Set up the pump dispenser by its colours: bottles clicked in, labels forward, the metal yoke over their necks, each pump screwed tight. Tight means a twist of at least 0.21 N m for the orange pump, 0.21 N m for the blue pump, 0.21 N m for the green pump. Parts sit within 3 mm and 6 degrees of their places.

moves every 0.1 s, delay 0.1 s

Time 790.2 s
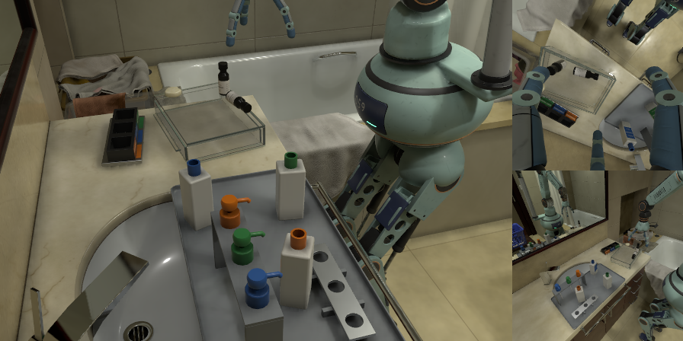C534 R493595531500600500534500406142t500418647i571541647m429541647e562479535

hold
B502502500
B508508500
B515516500
B522523500
B528529500
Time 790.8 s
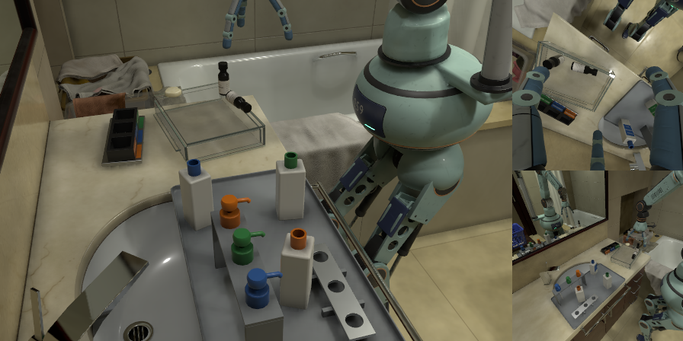C534 R491595525500600500534500406142t500418647i571541647m429541647e560479531

B530531500
B530531500
B527528500
B523524500
B517518500
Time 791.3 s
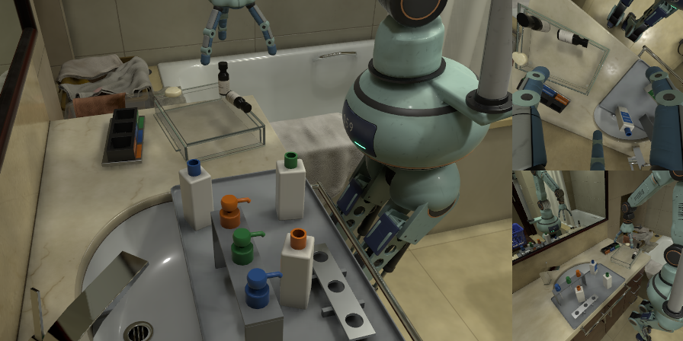C534 R481595504500600500534500406142t500418647i571541647m429541647e551479511

B510511500
hold
hold
hold
hold
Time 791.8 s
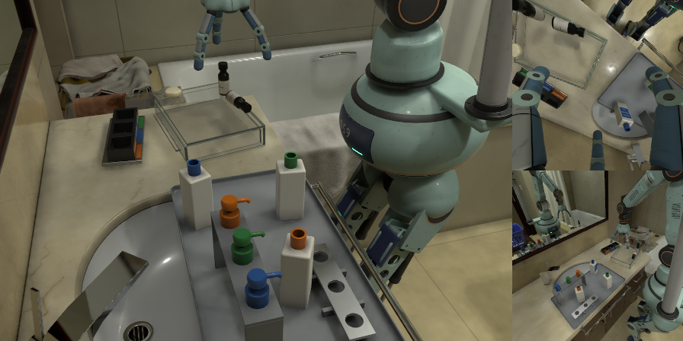C534 R480595499500600500534500406142t500418647i571541647m429541647e548479504

hold
hold
hold
R503503490500499500500t500503500i497498500m503498500
R505507478500498500500t500512500i490494500m510494500
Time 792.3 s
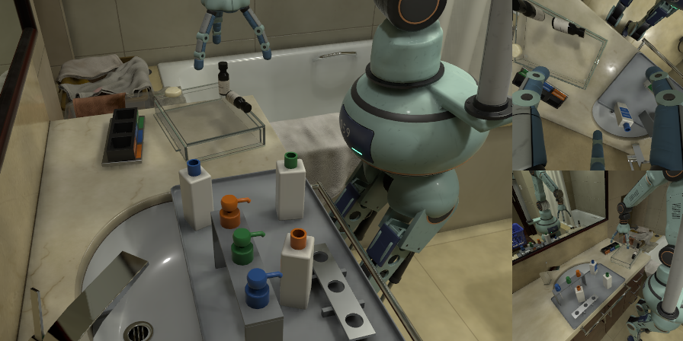C534 R480595498500600500534500406142t500419647i570540647m430540647e548479504

R507509471500496500500i490494500m510494500
R509510469500494500500t500510499i491495499m509495499
R510511469500493500500t500507499i491495499m509495499
R511511469499492500500t500506500i490495500m510495500
R513510469499491500500t500506500i489494500m511494500
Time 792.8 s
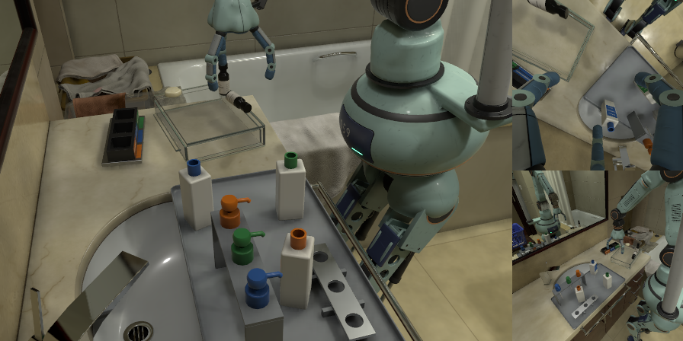C534 R484600483500600501543501410114t500434646i556532646m444532646e547480501

R515510469499491500500t500506500i489494500m511494500
R515510471499491500500t500507500i490494500m510494500
R516511472499491500500t500508500i490494500m510494500
R517511472500491499500t500508500i490494500m510494500
R518511472500491499500t500509500i491495500m509495500
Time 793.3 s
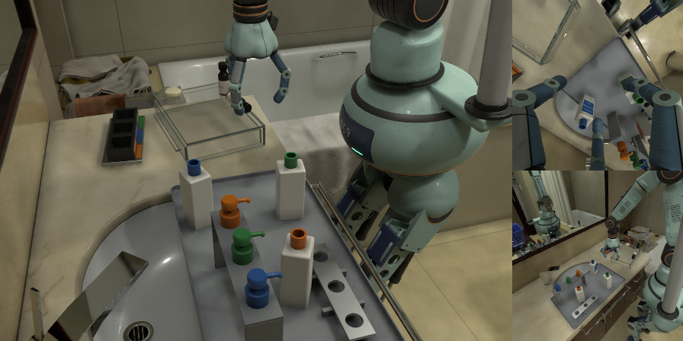C534 R493606467500600500558501419084t500444646i541524647m459524647e545480497

R519510473499491500500t500509500i496497500m504497500
R520510474499491500500t500511500i497498500m503498500
R522510475499492500500t500503500i495497499m505497499
R522509476499494500500t500514498i479488494m521488494
R520508480499496499500t500503500i498499500m502499500
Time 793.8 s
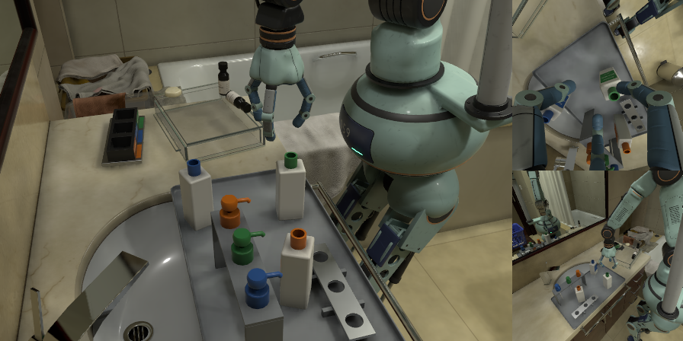C534 R504612452500600500570501429063t500456646i532519646m468519646e544482491

R516507484t500515497i487493496m513493496
R509504491500499500500t500499501i511506503m489506503
R503501497t500498501
hold
hold
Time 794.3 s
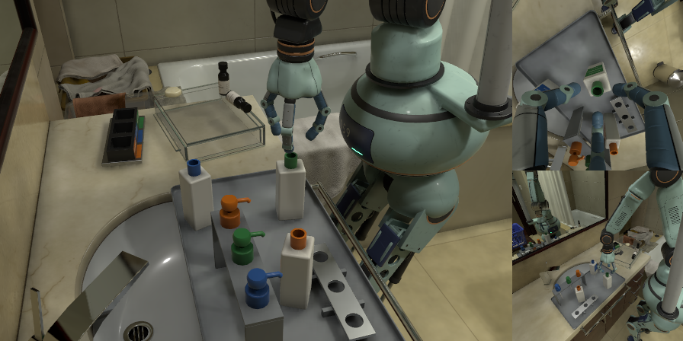C534 R510614446500600500573500431059t500462646i532518647m468518647e544483487

R499510499t500506500i494497500m506497500
R498520497t500512500i489494500m511494500
R499523497t500512500i489494500m511494500
R499520498t500512500i489494500m511494500
R500514499t500512500i489494500m511494500
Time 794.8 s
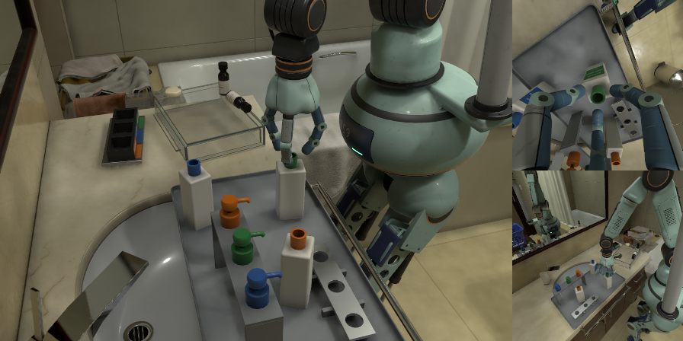C534 R510622445500600500573500431038t500473647i524514647m476514647e539486482

R500507500t500502499i496498498m504498498
Rt500507498i491494496m509494496
Rt500502500i498498499m502498499
Rt500507498i492495497m508496497
Rt500511496i487493494m513493494
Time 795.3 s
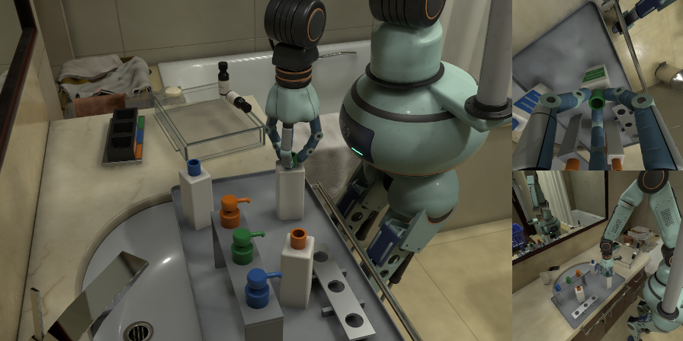C534 R510625445500600500573500431021t500481646i516509646m484509646e537487480

Rt500513494i484491491m516491491
hold
hold
R500487500
R497473503500501500500m515492492
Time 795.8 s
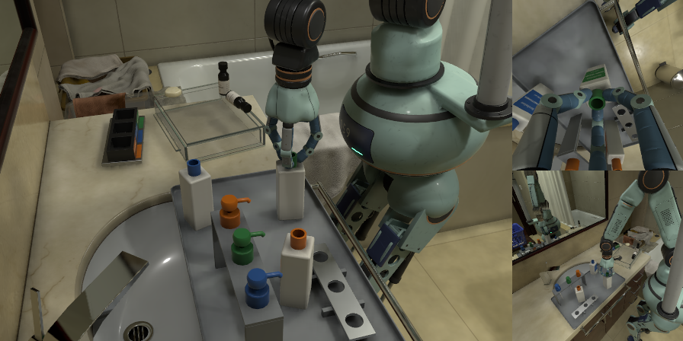C534 R510625445500600500573500431018t500482646i514508645m486508645e537487480

R487464512500503500500
R476463523500507500500
R465469532500512500500
R459478537500516499500
R454483541500520500500
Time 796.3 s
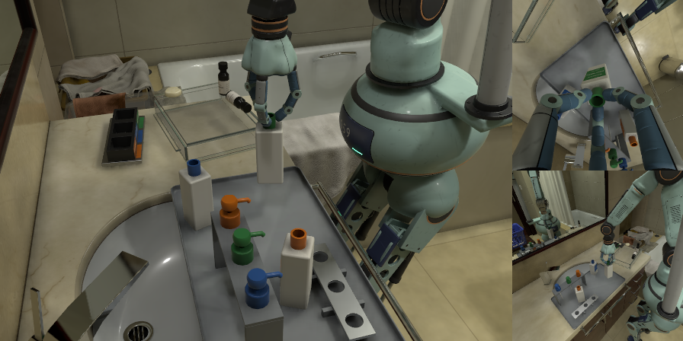C534 R497607456500600499562499422018t500482646i514508645m486509645e545481493

R454487542501523500500
R454491543501524500500
R453493544501525500500
R454495542501524500500
R453497543501524501500
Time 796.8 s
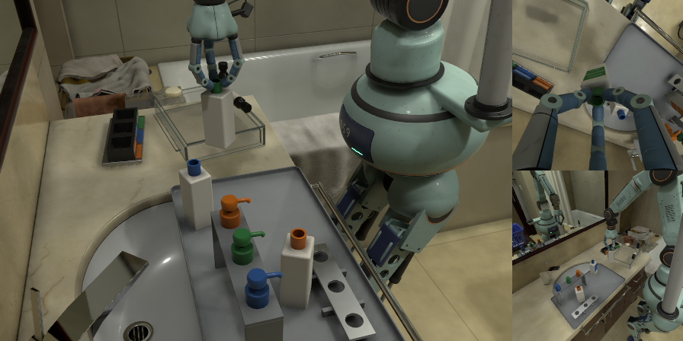C534 R472600479501600499523499403018t500482646i514508645m486509645e538483498

R453498543501523501500i485493492m514490492
R452498543501524500500
R452499543501524500500
R452500544501524501500
R454501543501524501500
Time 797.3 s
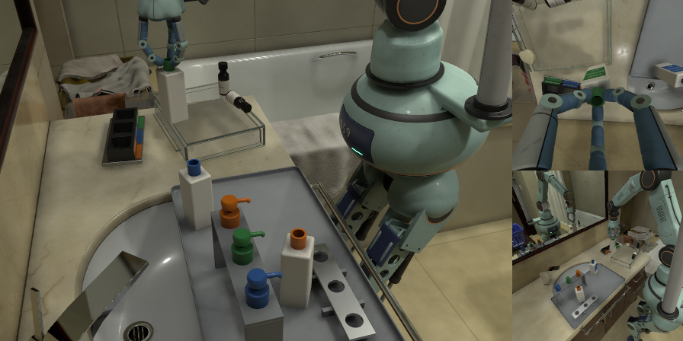C534 R446599502501600499479499402018t500482646i514509645m486508645e522490503

R453502543501524500500
R453505543501523500500
R453508542501521501500
R456513540500516501500
R461518536500511501500
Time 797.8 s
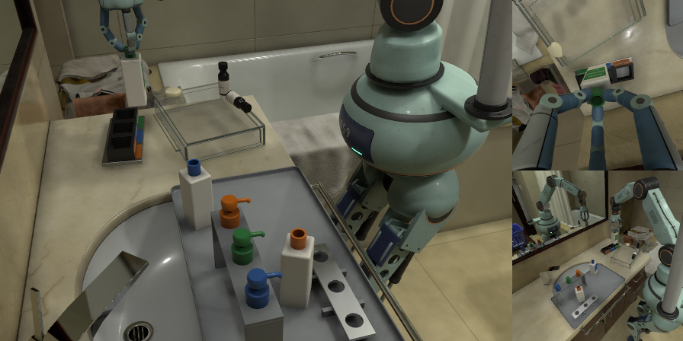C534 R421601526501600500441500419018t500482646i514509645m486508645e502505513

R473522525501506501500
R485522513501502501500
R494514504
hold
hold
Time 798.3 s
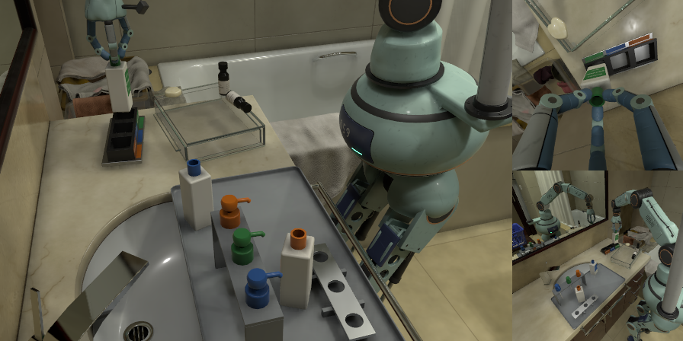C534 R410610535500600500435500424018t500482646i514509645m485508645e491521519

hold
R500502499501496500500
R500505498502493500500
R500506498502494499500
R501507499501496499500
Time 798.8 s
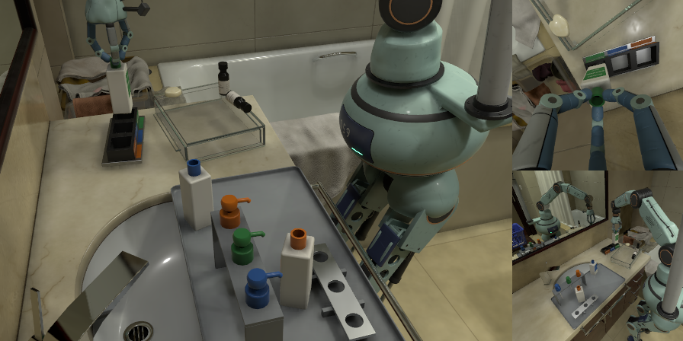C534 R410612535500600502440501420018t500482646i514509645m485508645e491521518

R500509500
R500510500
R500513500
R500516500
R500512500
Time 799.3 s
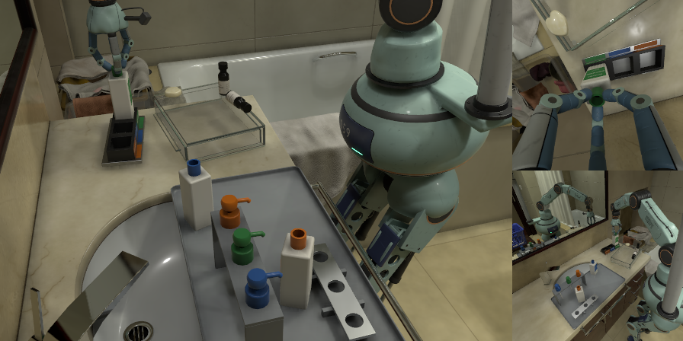C534 R410617535501600502442502419018t500482646i514509645m485508645e490523518

hold
hold
hold
R500508500
R500517500
R500521500
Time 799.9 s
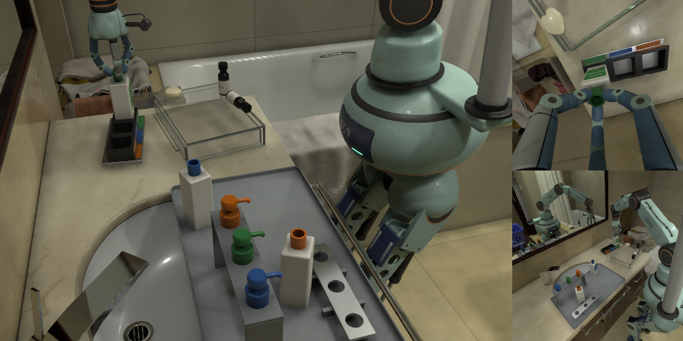C534 R410621535501600502442502419018t500482646i514509645m485508645e489525518

R501525500
R500523500
R500517500
hold
hold
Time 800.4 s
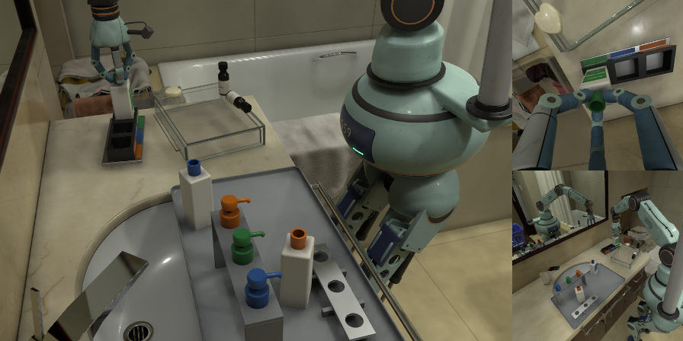C534 R410624535500600503442502419017t500483645i513509644m485508645e488526518

R500508500500500500500t500506498i493495497m508496497
R500501500t500500501i499500500m501500500
R500500500t500498500i502501500m498501500
Rt500497499i503502500m497502500
hold
hold
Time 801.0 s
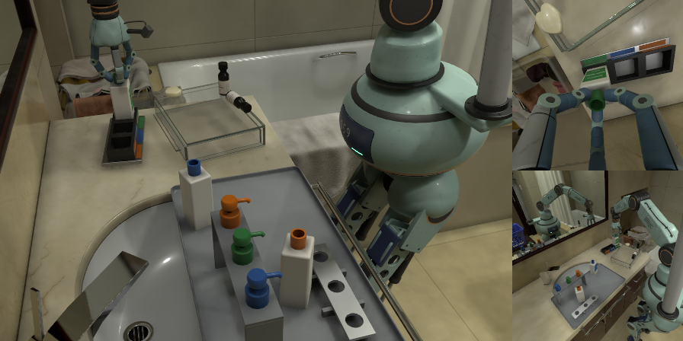C534 R410624535500600503442502419022t500480646i515510645m483509645e488525518

R501488498t500494501i506503501m494503501
R504477493t500484501i515508501m485509501
R512473479500499500500t500484501i515508501
R520475465500498500500i512506501m489507501
R526480453500496500500
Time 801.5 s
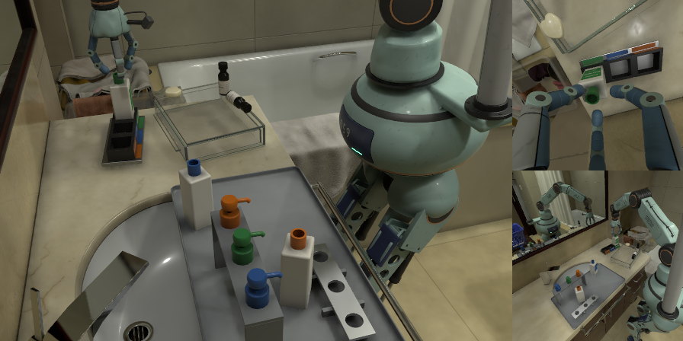C534 R413616531500600503442502419049t500466646i527516646m472516646e492519516

R529488449499495499500t500498500
R530494447499494499500m499501500
R530497446499494500500
R530499447499494499500
R530500447499494499500
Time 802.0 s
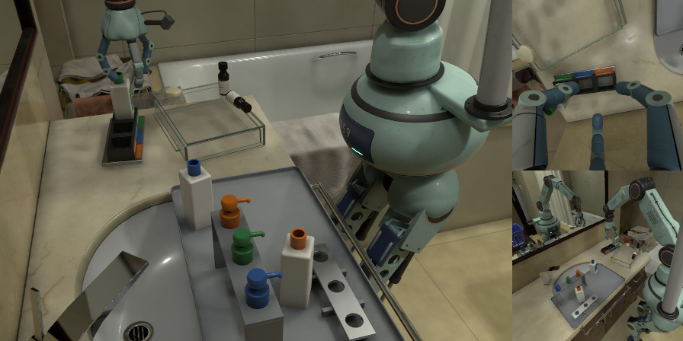C534 R429610503499600502450501413061t500461646i533519646m467519647e504504503

R530502447499493499500
R530503448499494499500
R530503447499494500500
R530503446499494500500
R530503446499494499500
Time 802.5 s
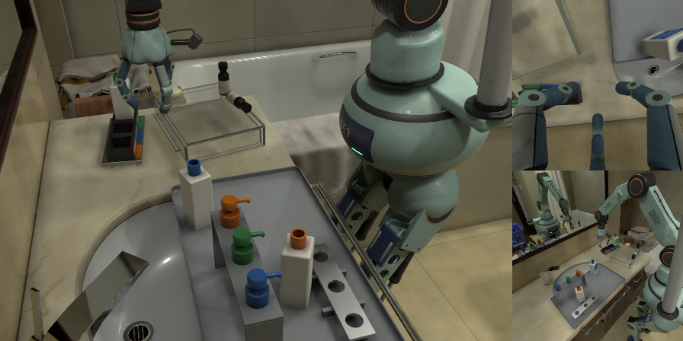C534 R445611474499600501461501408061t500461646i533519646m466519647e514497492

R529504448499494499500
R529505449499495499500
R526506453499497500500
R520507464499498500500
R514508476
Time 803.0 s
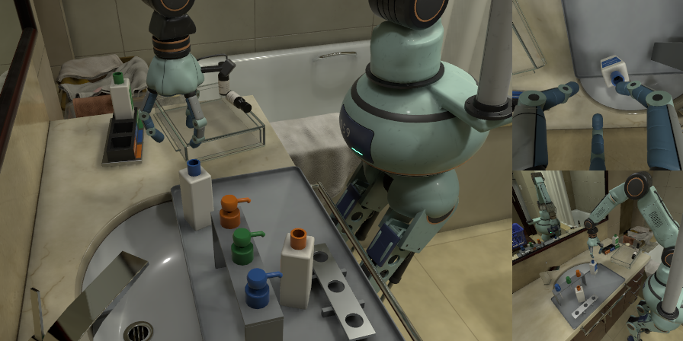C534 R462613446499600501469501405061t500461646i533519646m466519647e520496481

R507505488
R502502496
hold
hold
hold
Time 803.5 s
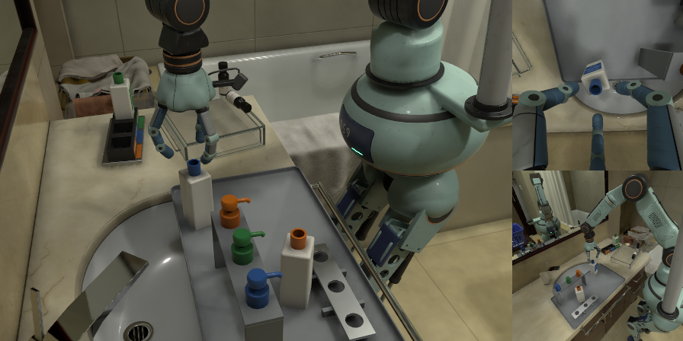C534 R466615439500600500470500405061t500461646i533519646m466519647e521497477

hold
R500509502t500511501i490494501m511494500
R500518503
R500521502t500512500i490494500m511494500
R500518501t500513500i488493500m511493500
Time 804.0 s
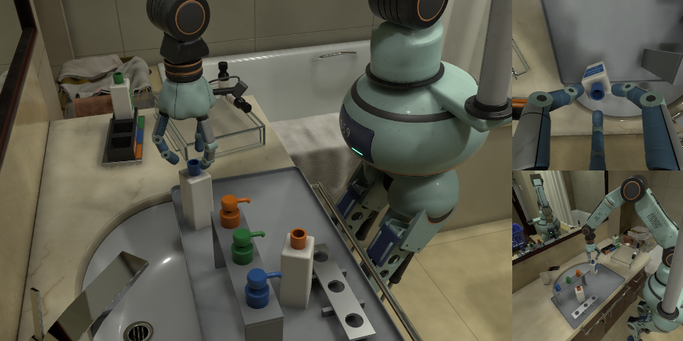C534 R466620440500600500470500405043t500470647i526515647m475515647e519499477

R500512500t500508499i494497499m506496499
R500506500t500505498i493496497m506496497
Rt500505500i495497500m504497500
Rt500504499i495497498m504498498
R500500500t500508497i490494496m509495496
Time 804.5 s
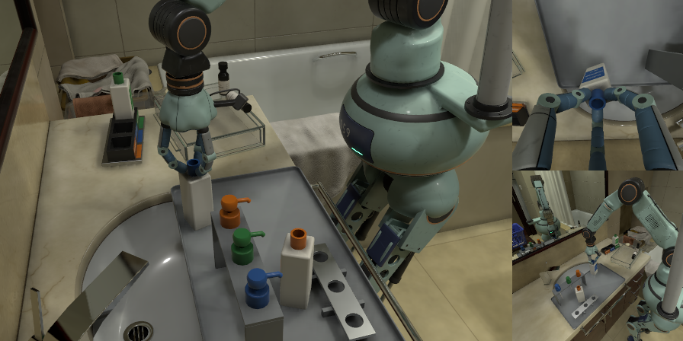C534 R466625440500600500470500405021t500481646i516509646m484509646e517501475

Rt500511494i485491491m515492491
hold
Rm514492493
hold
hold
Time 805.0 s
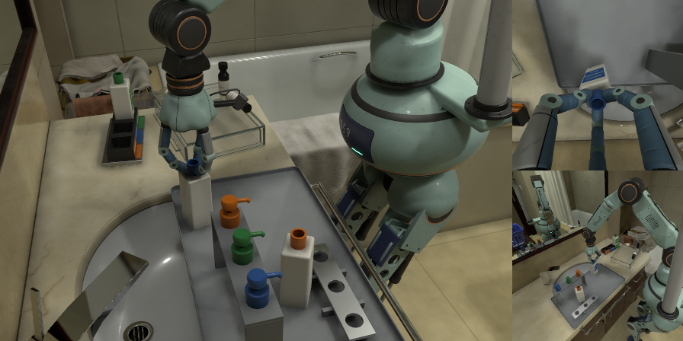C534 R466625440500600500470500405018t500483645i515508645m485508645e517501475

R500488500
R500475501
R496464506500501500500
R491458514500503500500
R484462525500504500500
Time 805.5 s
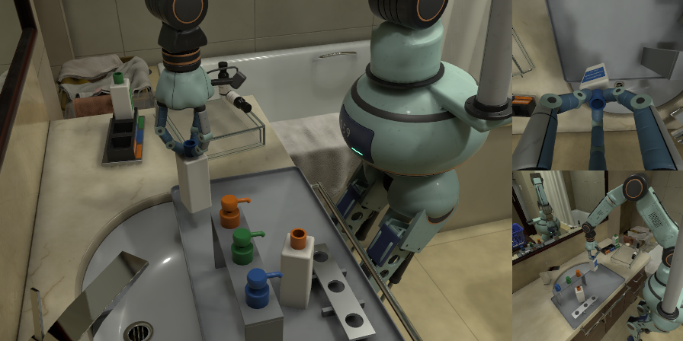C534 R464613442499600500469500405018t500483645i515508645m485508645e520497478

R477471534500506499500
R472481541500508499500
R469490547500508500500
R468497549501508501500
R468501548501508500500
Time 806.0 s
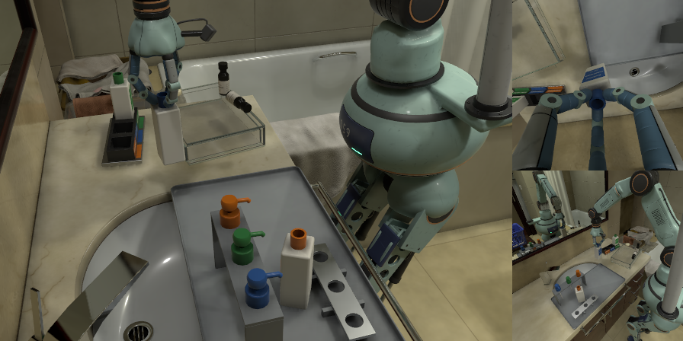C534 R450601463500600499457499410018t500483645i515508645m485508645e521493489

R467505548501508500500
R468508548501509501500
R468509549501509501500
R468509549500508500500
R467510548500508500500
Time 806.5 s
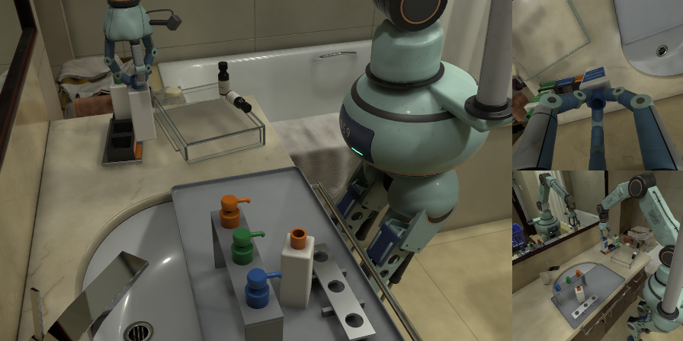C534 R430605492500600500442500418018t500483645i515508645m485508645e507502499

R468511548501508501500
R470511546501506501500
R472511542501505501500
R479511531
R486510521
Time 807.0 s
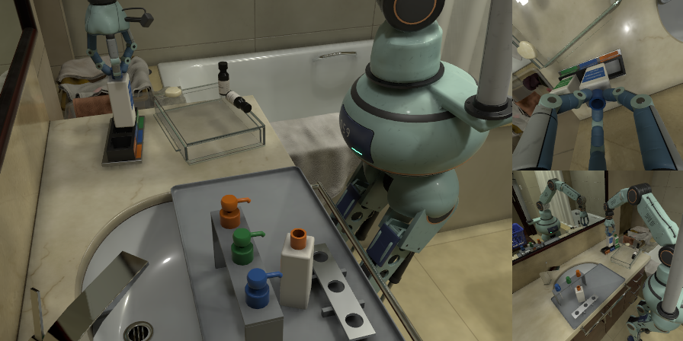C534 R416610514500600500434500425018t500483645i515508645m485508645e496512508

R494506510
hold
hold
R500499499
R499500499
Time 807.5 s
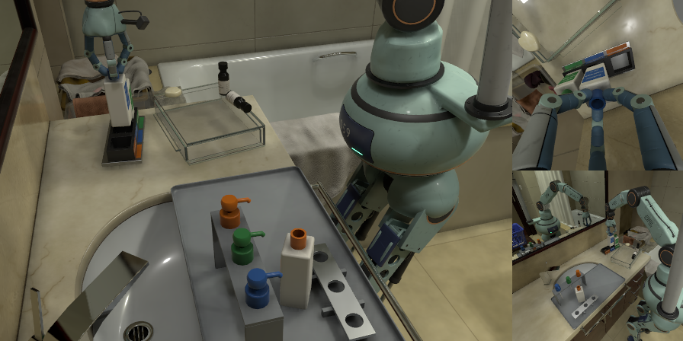C534 R413613518500600501434500425018t500483645i515508645m485508645e493517510

R499504499500498500500
R500508499500497500500
R500510500
R500511500500499500500
R500514500
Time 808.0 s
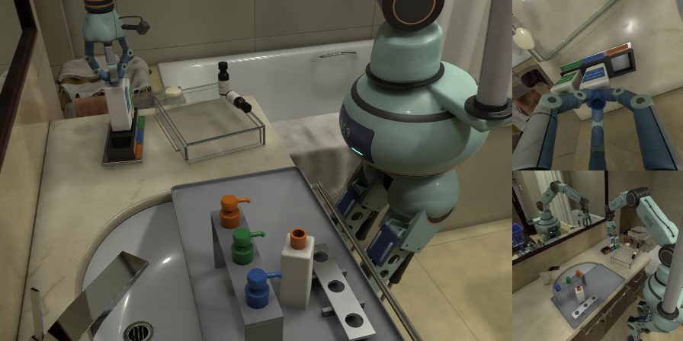C534 R413616517500600501436500423018t500483645i515508645m485508645e492518510

R500516500
R500511500
hold
hold
hold
R500507500
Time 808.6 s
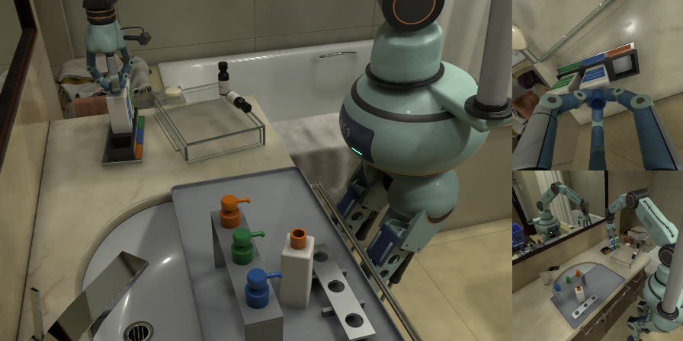C534 R413621517500600501436500423018t500483645i515508645m485508645e491520510

R500514500
R500516500
R501518500
R500518500
hold
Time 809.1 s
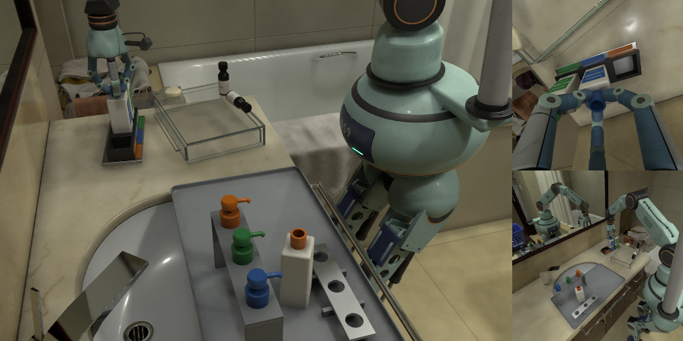C534 R413624517499600501436500423017t500483645i514508644m486508644e490522510

R500516500
R500516500499500499500
hold
hold
R500508500t500507498i490494496m510494496
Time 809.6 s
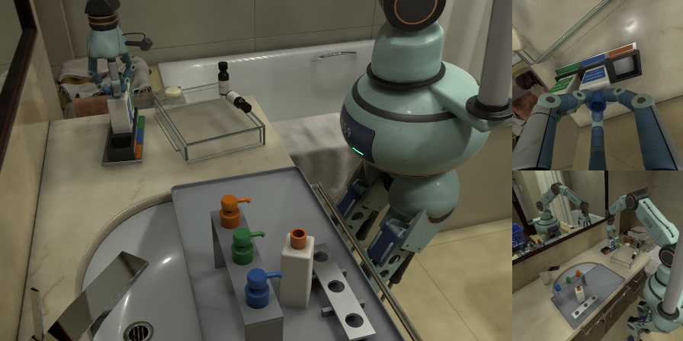C534 R413624518499600501436500423017t500483644i514508644m486508644e490522510

R500501500500500500500t500502499i496498499m503498499
R500500500t500499500i501500500m499500500
Rt500498500i502501500m498501500
hold
hold
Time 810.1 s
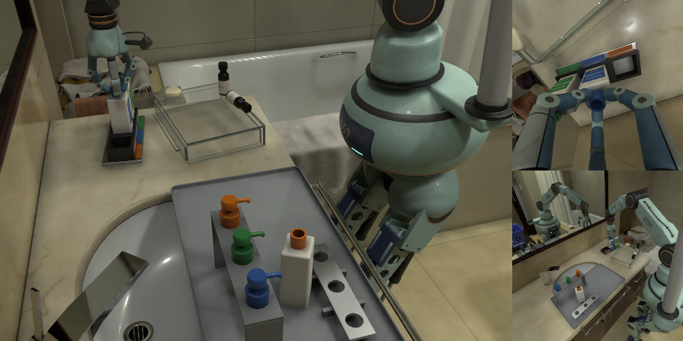C534 R413624517499600501436500423022t500480645i516509645m484509645e490521510

hold
hold
R501488498t500487501i511507501m489507501
R504476494500499500500t500482501i515509501m484510501
R514472481500495500500t500484501i515509501m485509501
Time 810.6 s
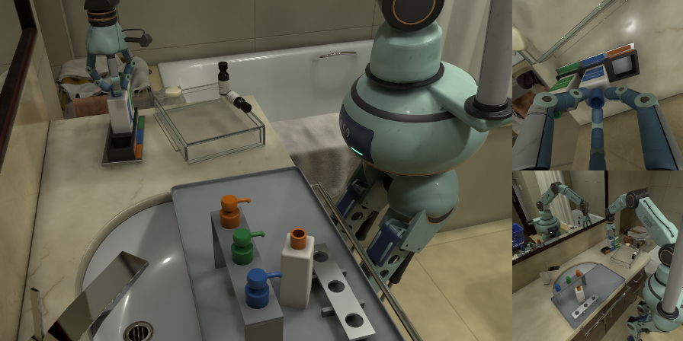C534 R413621517499600501436500423033t500474645i521512645m479512645e491520510

R524473468500490500500
R531478459500484500500t500497501i505503501
R535483454500478499500
R536488452500471499500
R536491452500467499500t500499500
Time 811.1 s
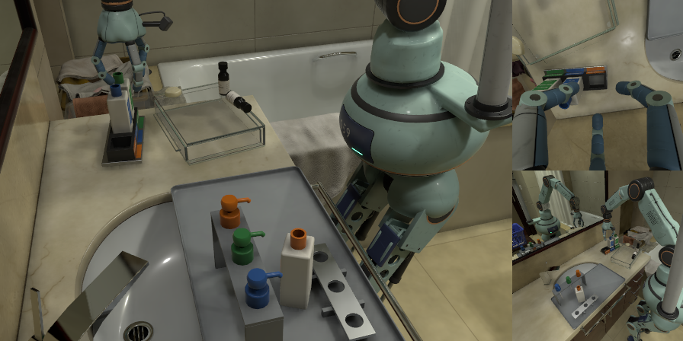C534 R428609497499600501461500408061t500462647i534519647m467519646e504504502

R537493450500465499500
R536495452499465499500
R537496451499464499500
R537497452500464499500
R537497451500464500500
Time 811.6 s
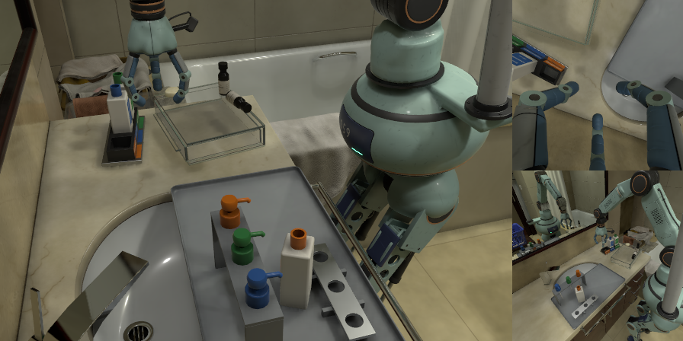C534 R449605471499600500528500404061t500461647i534519647m467519646e517494492

R537497451499465500500
R536498452500466499500
R536498451500464499500
R536497451500464499500
R537497451499464499500
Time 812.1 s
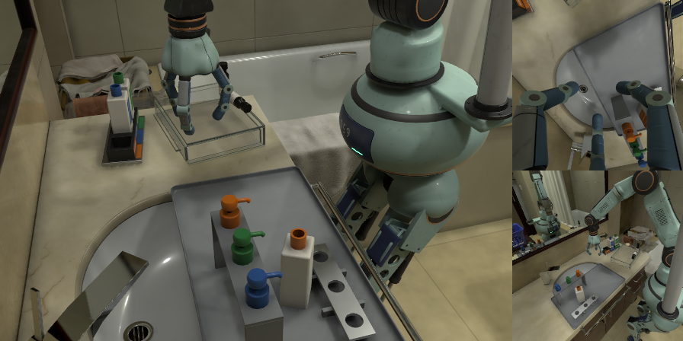C534 R469604444499600500582501443061t500461647i534519647m467519646e527490484

R537499451499464499500
R537500451500465499500
R536501452500466499500
R536503452499466500500
R537506451499469500500
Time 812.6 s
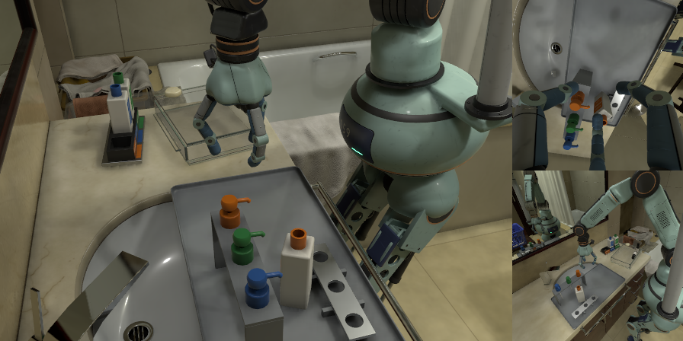C534 R490604417500600501600500507062t500461647i534519647m467519646e534491474

R536508451499474499500
R533514455500481499500
R530520461500488500500
R519523475499494500500
R509522488
